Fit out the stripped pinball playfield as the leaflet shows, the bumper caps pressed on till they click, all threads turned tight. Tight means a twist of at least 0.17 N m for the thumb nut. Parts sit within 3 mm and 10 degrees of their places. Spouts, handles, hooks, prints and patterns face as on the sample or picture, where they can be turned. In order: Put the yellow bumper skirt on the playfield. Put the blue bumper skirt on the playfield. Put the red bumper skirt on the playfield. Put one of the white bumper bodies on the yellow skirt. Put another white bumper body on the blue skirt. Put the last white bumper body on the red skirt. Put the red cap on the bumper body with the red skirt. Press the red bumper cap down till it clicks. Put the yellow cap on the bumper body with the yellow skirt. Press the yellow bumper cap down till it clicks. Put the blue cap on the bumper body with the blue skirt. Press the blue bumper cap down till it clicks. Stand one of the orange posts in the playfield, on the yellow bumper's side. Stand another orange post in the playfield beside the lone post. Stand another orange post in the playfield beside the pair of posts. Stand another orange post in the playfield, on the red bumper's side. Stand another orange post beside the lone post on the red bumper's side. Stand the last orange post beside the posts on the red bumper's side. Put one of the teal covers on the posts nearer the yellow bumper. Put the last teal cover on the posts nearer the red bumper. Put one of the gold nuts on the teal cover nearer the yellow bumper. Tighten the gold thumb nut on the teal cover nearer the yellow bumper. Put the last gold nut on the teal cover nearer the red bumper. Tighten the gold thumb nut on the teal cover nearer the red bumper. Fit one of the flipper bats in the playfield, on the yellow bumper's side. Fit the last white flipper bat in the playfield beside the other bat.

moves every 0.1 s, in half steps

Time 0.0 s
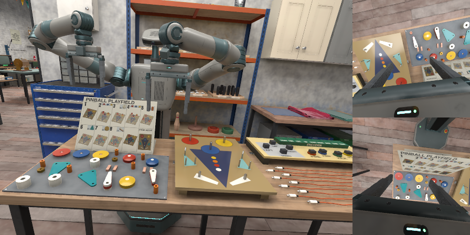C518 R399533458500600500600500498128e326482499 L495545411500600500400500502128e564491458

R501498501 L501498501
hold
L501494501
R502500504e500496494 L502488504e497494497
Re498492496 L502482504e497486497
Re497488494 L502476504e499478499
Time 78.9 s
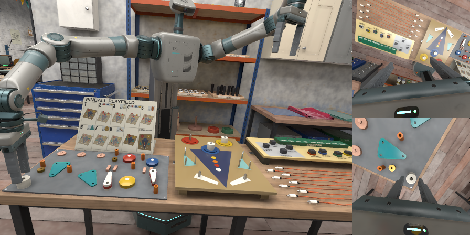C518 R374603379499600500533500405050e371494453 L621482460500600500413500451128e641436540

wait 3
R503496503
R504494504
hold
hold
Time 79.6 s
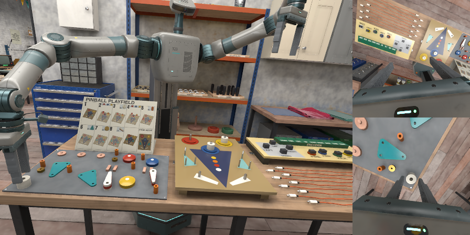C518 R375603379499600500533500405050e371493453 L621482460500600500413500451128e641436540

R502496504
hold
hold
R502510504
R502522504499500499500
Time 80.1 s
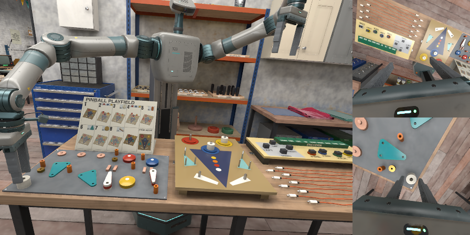C518 R375604379499600500532500405050e371493454 L621482460500600500413500451128e641436540

R502530504
R500530503
R500524503
R501516501
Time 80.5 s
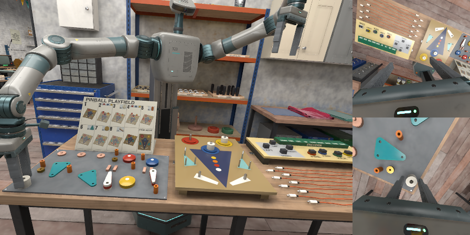C518 R375609379500600500533500405050e373496452 L621482460500600500413500451128e641436540

hold
hold
hold
hold
R500498503500500500460
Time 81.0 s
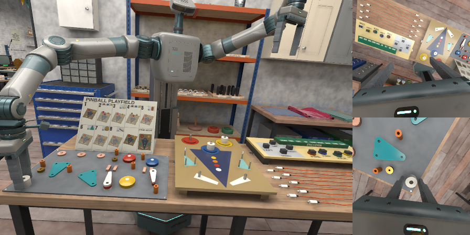C518 R375610379500600500532500405050e373496452 L621482460500600500413500451128e641436540

R500498503500500500460
R502496504500500500464
hold
R502486504
R500466503
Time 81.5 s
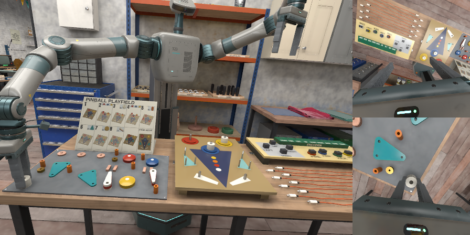C518 R375610379500600500533500405036e373496452 L621482460500600500413500451128e641436540

R506438505
R513414509
R529398521
R547396532
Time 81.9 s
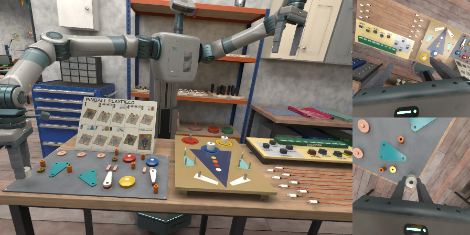C518 R377599380500600499532500405036e369491456 L621482460500600500413500451128e641436540

R567404545
R588420555
R604438564
R615456572
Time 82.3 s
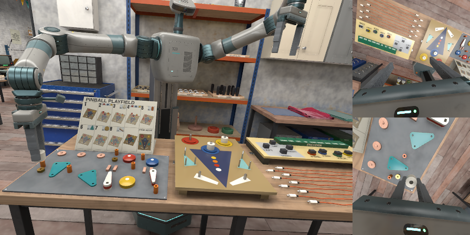C518 R388586388500600499532499405035e363486463 L621482460500600500413500451128e641436540

R621470578
R629482581
R632490584
R633494585
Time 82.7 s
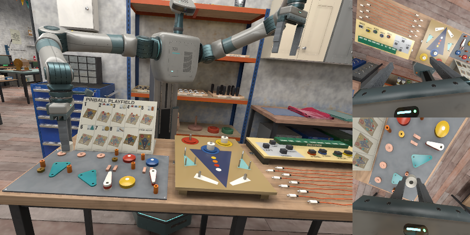C518 R405583398499600499532499405035e361485465 L621482460500600500413500451128e641436540

R633496585
R633498585
R634498584e532510456
R634498584e540512447
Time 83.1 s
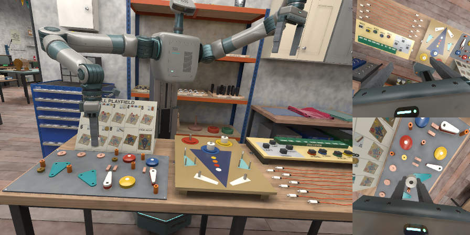C518 R425583411500600499532499405035e364487462 L621482460500600500413500451128e641436540

R634496584501500499500e551512438
R633498585
R633496585
R633496585
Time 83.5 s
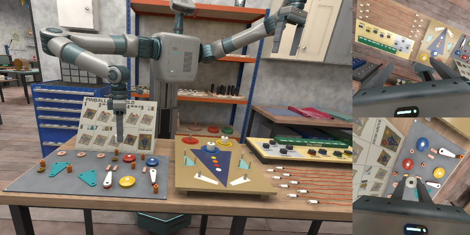C518 R448583425500600499532500405035e372489452 L621482460500600500413500451128e641436540

R632498587
R633498585
R632498584e613536416
R634498584e628536416
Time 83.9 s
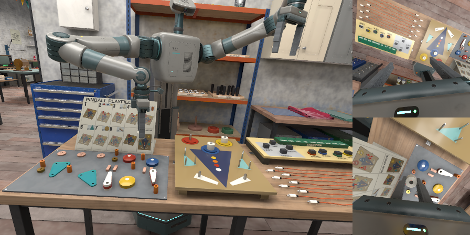C518 R468583438500600500532500405035e386494440 L621482460500600500413500451128e641436540

R633498585e640536419
R633498585e652538424
R633498585e661538433
R632498584
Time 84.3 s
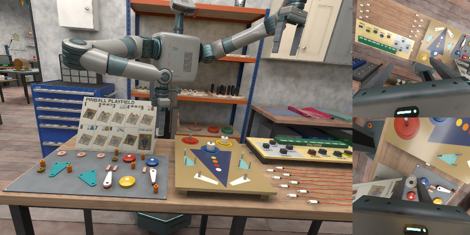C518 R489583450500600500532500405035e409500428 L621482460500600500413500451128e641436540

R632498584
R629498581
R624498580e667534476
R617500576e662528488
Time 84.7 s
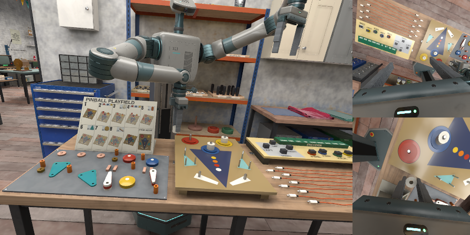C518 R509583463500600500532500405035e436506422 L621482460500600500413500451128e641436540

R607504570
R597510563
R576516550
R547522532
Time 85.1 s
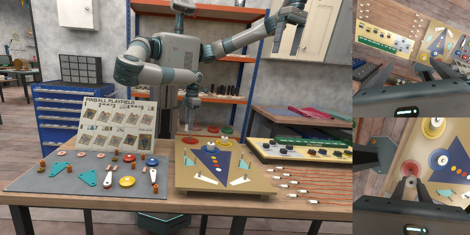C518 R525584473500600500532500405035e457510422 L621482460500600500413500451128e641436540

R523522516
R507518507
hold
hold
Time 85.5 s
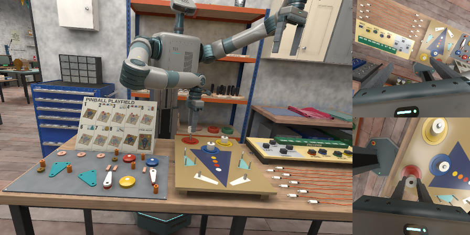C518 R528587475500600500532500405035e461513424 L621482460500600500413500451128e641436540

hold
hold
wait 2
R496500502
R494500500
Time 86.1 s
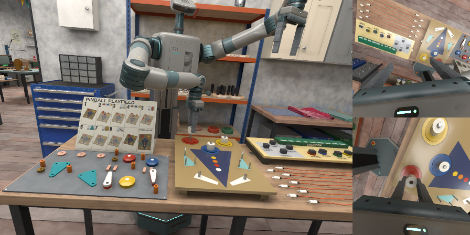C518 R528587475500600500532500405035e461513424 L621482460500600500413500451128e641436540

hold
hold
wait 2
R499506501
R499514501
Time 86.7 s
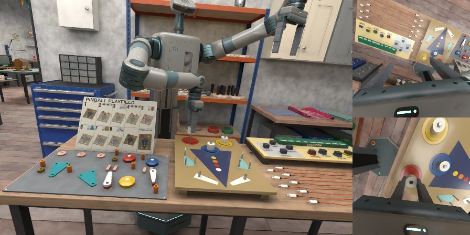C518 R527588475500600500532500405035e460514424 L621482460500600500413500451128e641436540

R499522501
R499528501
R499536501
R499544501
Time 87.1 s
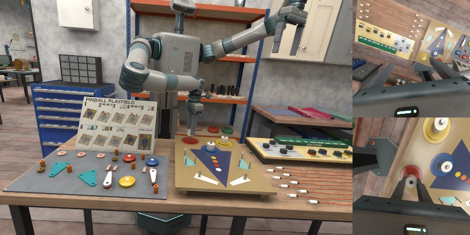C518 R527591474500600500532500405035e460516424 L621482460500600500413500451128e641436540

R499544501
R499538501
R499524501
hold
